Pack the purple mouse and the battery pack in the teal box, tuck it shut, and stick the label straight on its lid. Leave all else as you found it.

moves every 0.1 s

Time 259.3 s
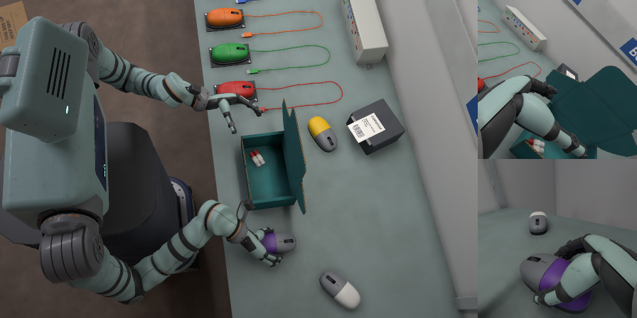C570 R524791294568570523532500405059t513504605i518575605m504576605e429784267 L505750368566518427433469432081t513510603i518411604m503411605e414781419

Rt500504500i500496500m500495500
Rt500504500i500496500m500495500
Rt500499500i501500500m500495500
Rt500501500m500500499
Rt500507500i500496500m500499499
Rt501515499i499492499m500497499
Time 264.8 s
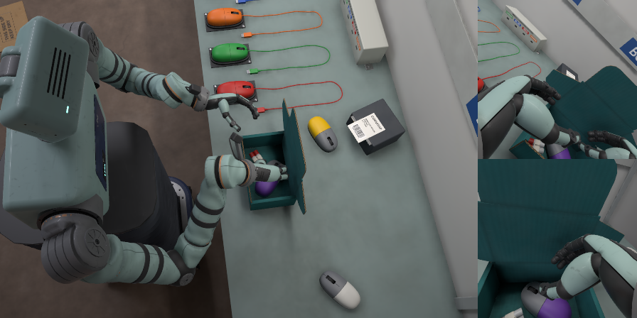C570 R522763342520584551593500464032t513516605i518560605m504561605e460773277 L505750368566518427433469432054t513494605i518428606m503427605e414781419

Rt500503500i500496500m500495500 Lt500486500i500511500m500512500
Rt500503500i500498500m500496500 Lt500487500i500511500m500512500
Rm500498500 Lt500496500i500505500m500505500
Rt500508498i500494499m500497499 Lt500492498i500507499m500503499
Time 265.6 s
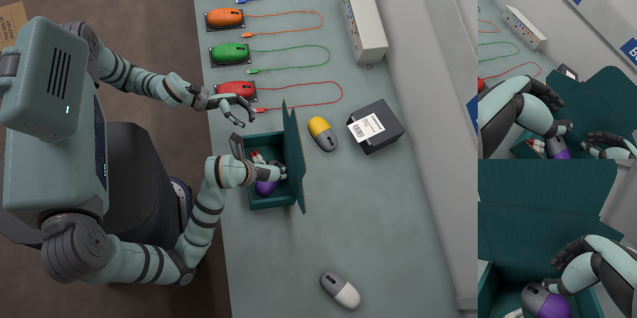C570 R522763342520584551593500464022t513522605i518556605m504557605e460773277 L505750368566518427433469432019t513476603i518445604m504443605e414781419

Ri500501500 Lt500494499i500505499m500502500
Lt501485495i500510497m500506498
Lt500503501i500498501m500500501
Lm500498501
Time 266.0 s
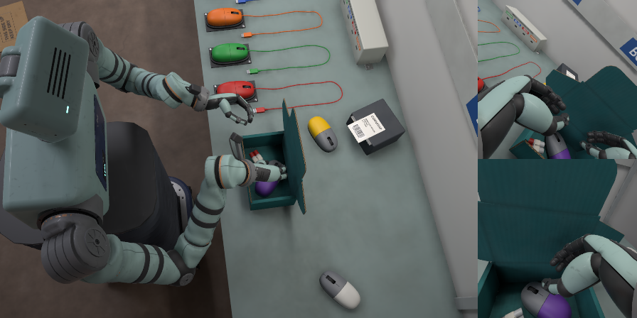C570 R522763342520584551593500464023t513522604i518557605m504557605e460773277 L505750368566518427433469432012t513471603i518448604m504445605e414781419

hold
hold
Li500499500
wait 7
R499498495501501499500
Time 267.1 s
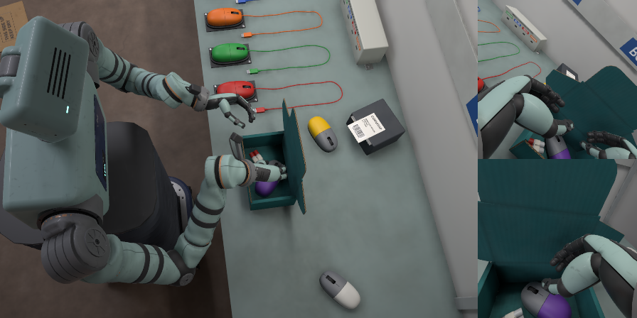C570 R522763342520584551593500464023t513522604i518557605m504557605e460773277 L505750368566518427433469432023t513479605i518443606m504443605e414781419

R501495474507502497500
R503492452513504494500e482505451 L502499502502500500500
R505491441515505493500e475502442 L516503516510502501500
R508491440516505493500e471498444 L531507531519504502500
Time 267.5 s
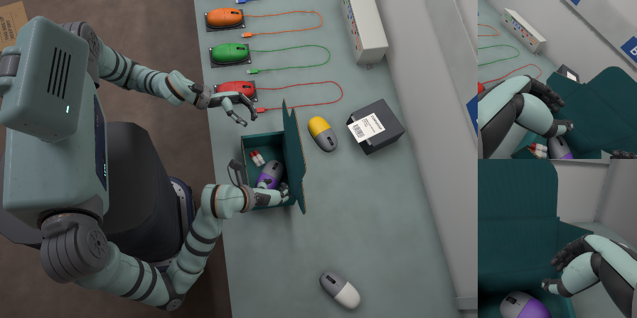C570 R524761324528573562591500459023t513522604i518557605m504557605e453774260 L508751371565523427432474431023t513479605i518443606m504443605e417779423

R517492446515505493500 L538508540523504502500
R526493454513505493500 L538509541523504501500
R531496473510504495500 L535509529519503501500e524474527
R531499493507502496500 L529509514516502501500e524481512
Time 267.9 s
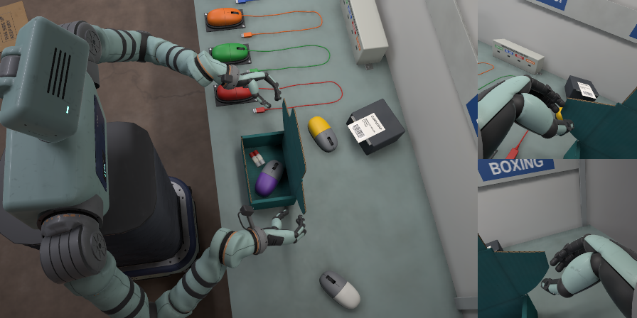C570 R534758306539556573588500453023t513522604i518557605m504557605e446772245 L524756386560547435428495430023t513479605i518443606m504443605e428767439

R519502510 L519508496509501501500
R505504519501501499500 L509505484
R499502515 L502502487501500500500
hold
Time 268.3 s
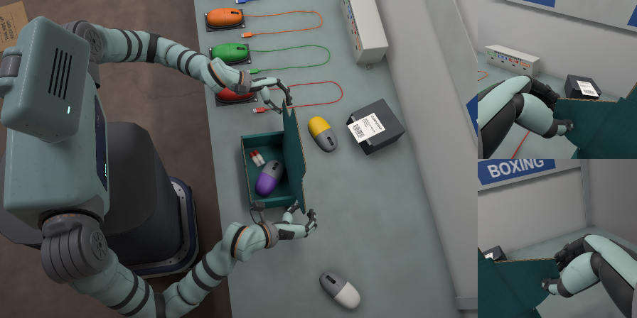C570 R540760311541553574588500452023t513522604i518557605m504557605e449773251 L530759383558553439428500431023t513479605i518443606m504443605e434767436

hold
hold
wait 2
R499498500 L498498500
L498497500
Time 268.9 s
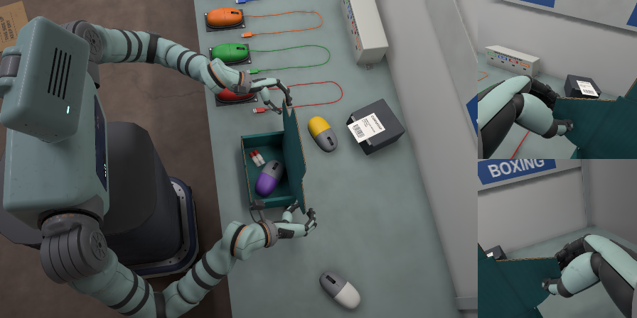C570 R540760311541553574588500452023t513522604i518557605m504557605e449773251 L530759383558553439428500431023t513479605i518443606m504443605e434767436

hold
hold
hold
Rt500505500i500496500m500495500 Lt500494500i500506500m500505500
hold
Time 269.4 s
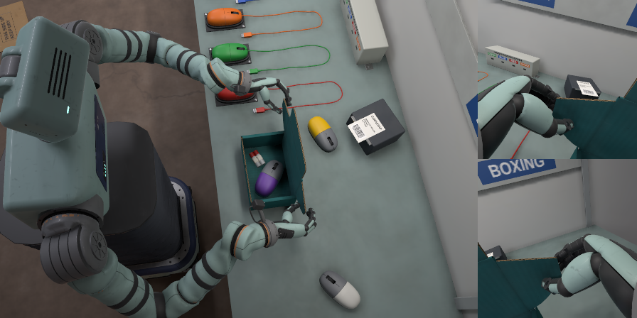C570 R540760311541553574588500452019t513524604i518555605m504554605e449773251 L530759383559553439428500431018t513476605i518446606m504445606e434767436

Ri500496500m500495500 Li500506500m500505500
Rt500504500i500495500m500495500 Lt500495500i500506500m500506500
Rt500504500m500495500 Lt500496500i500506500m500505500
Rt500504500i500495500m500495500 Lt500495500i500507500m500506500
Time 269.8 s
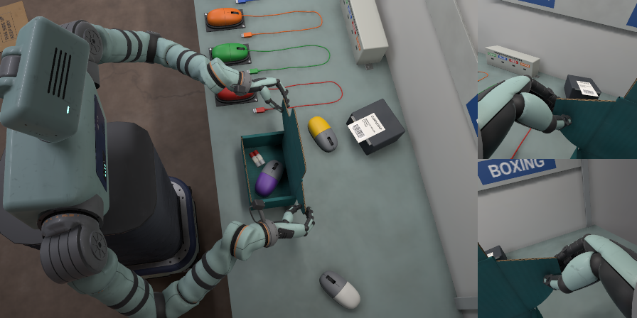C570 R540759311541553574588500452008t513529604i518550605m504549606e449773251 L530759383559553439428500431006t513471605i518453606m504451606e434767436

Rt500504500i500495500m500494500 Lt500495500i500507500m500501500
Rt500499500i500495500m500499499 Lt500496499i500503499m500502499
Ri500495500m500500499 Lt501492497i499506497m500502498
Rt500503500i500498500m500497499 Lt501487495i499506496m500503498
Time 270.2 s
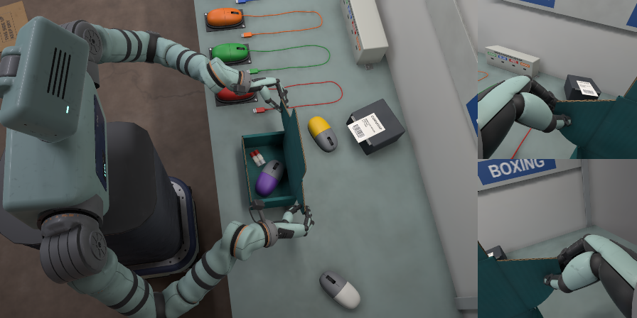C570 R540759311541553574588500452006t512528605i518545606m503548606e449773251 L530759383558553438427500431004t513472605i518456606m504454605e434767436

Rt501508498i500498498m500495499 Lt502486495
Rt501512496i500496497m500494498 Li500503497
R496499500500503500500t501513496i500495498 L496499500500497500500t502489496i500502499m500503499
R491499500500508500500t501511496m500494497 L491499498500492500500
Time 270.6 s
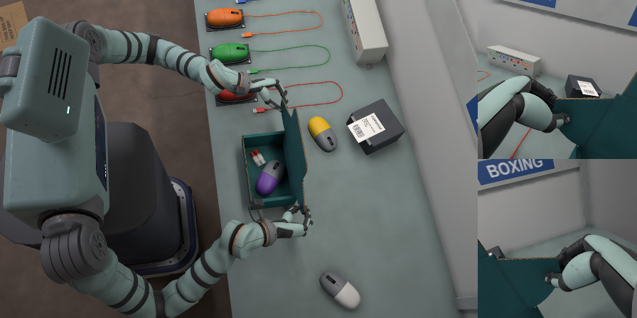C570 R539760311543553573586500449002t513531604i518543604m503547606e448774252 L529759383560553440430500429001t513468604i518456605m503452605e434767435

R485499501500513500500 L486499495500487500500t501491497i500504499m500505498
R481499503500516500500 L482499492500484500500
R479499507500516500500e483514532 L481499488500484499500
R477499511500514500500e486510527 L481500483500486499500
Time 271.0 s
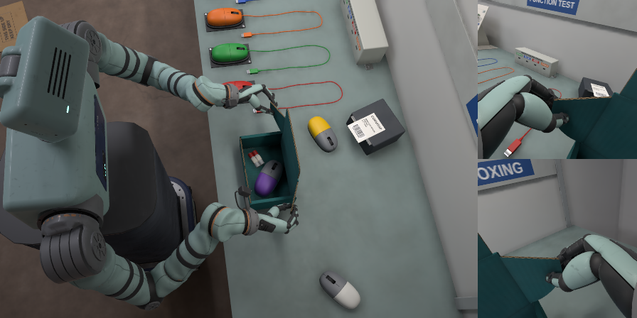C570 R531760312558553561573500431000t512533604i518543605m503547606e441780264 L522760380572553456447501415000t512467604i518456605m503452605e430776422

R478500515500510500500e490506520 L483500479499489500500e497512466
R480500518500507500500e496503513 L486500477499493500500
R484500520500505500500e499502512 L490500476500495500500i499506498
R488501521501503500500i499494497e499502515 L494501477500496500500
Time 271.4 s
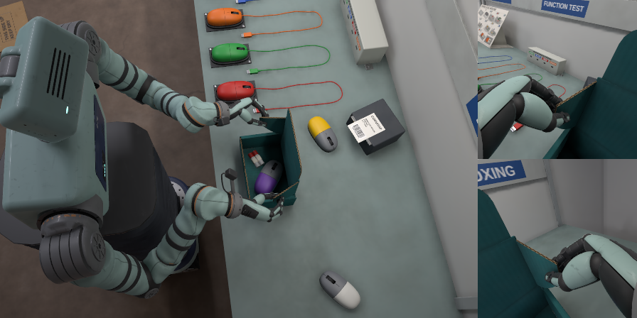C570 R524760319565553555565500424000t514533604i518545605m503544604e438782271 L517760371577553464457500409000t514467604i518455606m503456604e429780408

R492501517501502500500m501498499e498502515 L496501481500498500500
R495502513e499501510 L497502487
R494504509e497500503 L497505491
R493508504e494501496 L494509494
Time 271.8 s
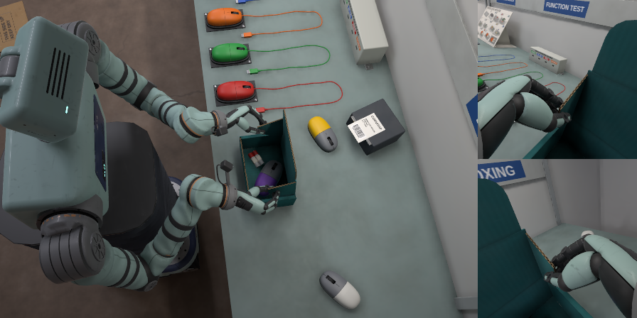C570 R521762323566552553563500422002t514532604i518547605m504545605e436783275 L515761367578552466460501409002t515468604i518452606m503455604e429780404

R492512501500499501500e492501491 L492512495
R492515500 L493515497
R494516500 L494516499
R495516499t499509497i499492497m500498499 L495517500
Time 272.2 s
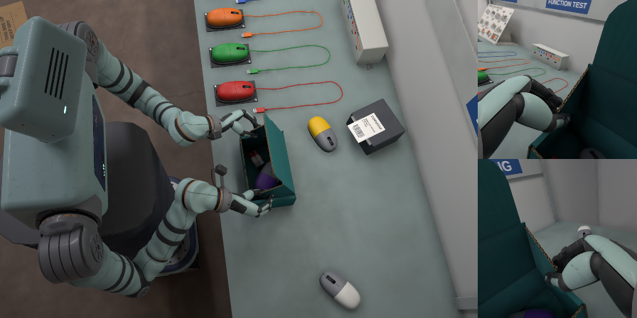C570 R518767322567552553562500422002t514532604i518547605m504545605e432784271 L512767367578552466460501409002t514468604i518452606m503455604e424782406

R497514499 L497515500
R499512500 L499512499
R500508501 L501508498
hold
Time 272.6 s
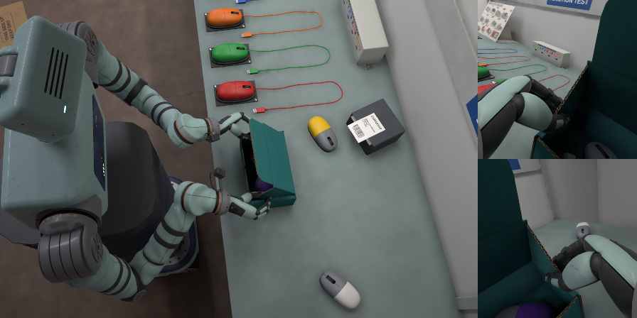C570 R517771322567552553562500422002t513532604i518547605m504545605e429784268 L511771367578552466459501409002t513468604i518452606m503455604e421782408

R501503501
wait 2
R501504501 L502500499t500496499i499505498m500501500
R501505501 L502498498t500499500i500501500m500500501
L502496498t500501500i500499500m500499500
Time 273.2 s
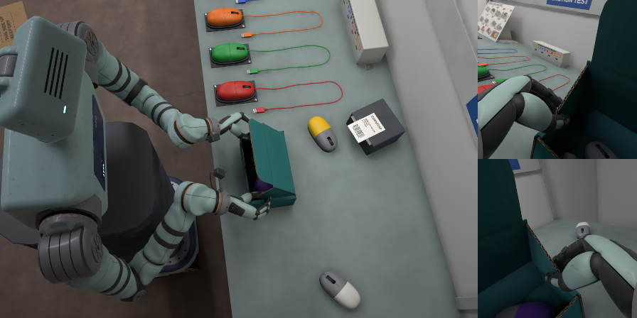C570 R517771322567552553562500422002t513532604i518547605m504545605e429784268 L511771367578552465459501409004t512469604i518451607m503455605e421782408

R501505500 L499495498t501501500i500498500m500498500
R501505501 L484496496502504499500t501502500i500498500m500497500
Rt499509497i499491497m499499500 L469495497506508497500t501502500i500498500m500497500e475503513
L470488507508510496500t500509500i500491498m500491500
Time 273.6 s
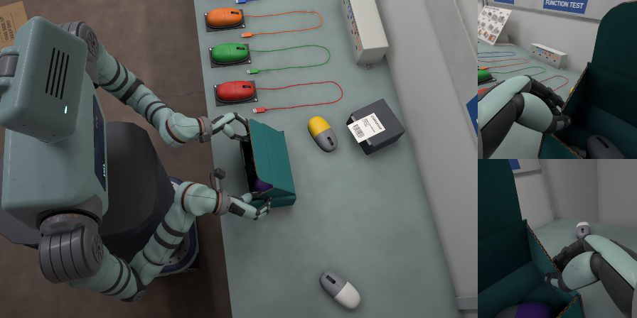C570 R517772322567552553562500422002t513531604i518547605m504545604e429784268 L504769366577552463454505411009t513472604i518447607m503452605e416783410

L482478517509512495500t500514500i499486497m500485500
L496470520510513494500t500514500i499487498m500485500
L505464518511513494500t500509500i500493500m500490501e518481542
L512459509511513494500e529479533
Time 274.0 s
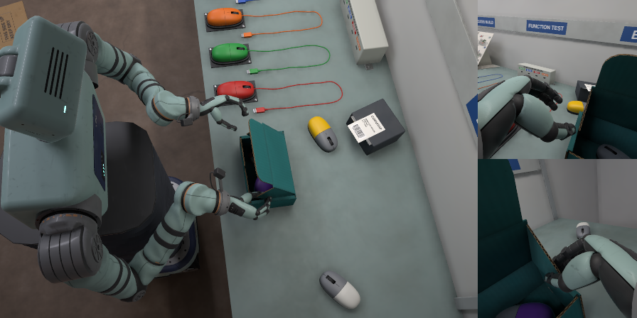C570 R517771322567552553562500422002t513531604i518547605m504545605e429784268 L500757374574552457439522424038t513486604i518434605m503436605e417777427

L516456499510513493500e536479522
L516458492510513493500e538479515
Rt501510497i499493497m500496499 L514463485510513494500e537478511
L510474472510513494500e534482500
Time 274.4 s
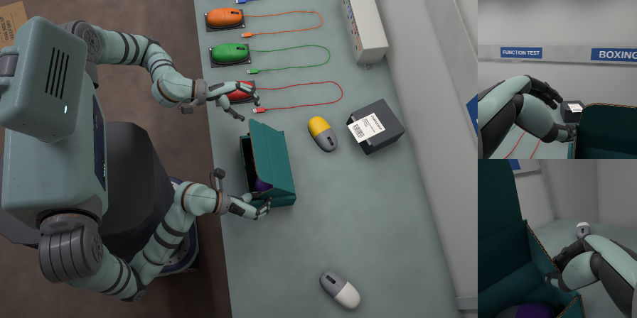C570 R517771322567552553562500422002t513531604i518546605m504545605e429784268 L507740371569552450429539442040t512487604i518434605m503435606e433768434

L505486460510512494500e530490488
L499496453506508496500e525501473
L493502452503504497500e517508465
L487508464504504498500e506506478
